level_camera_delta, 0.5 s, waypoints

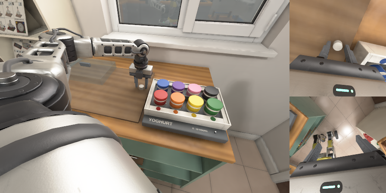R 395 161 -100, 0 100 0, 70 0 -72, 110. L -19 414 496, 0 100 0, 97 0 -24, 44. Base. Head 46 45. Camera 445, 0 71 70, 100 0 0

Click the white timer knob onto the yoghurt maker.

R500500500 L500503500500500500473 B500500500
